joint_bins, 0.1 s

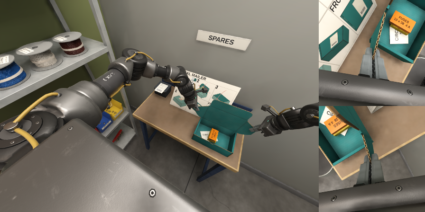R joints 89 29 -114 69 -48 13 -118, 659 -234 187, 16 29 -94, 95 -30 7, 2. L joints 83 20 -110 73 -36 5 -106, 651 80 172, 23 -46 -86, -94 -33 -7, 2. Torso joints 930. Base. Camera 116 40 771, 54 34 -77, 53 -85 0

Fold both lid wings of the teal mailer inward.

125 134 133 140 131 115 142 7 126 130 131 138 129 110 141 7 128 128 128 128
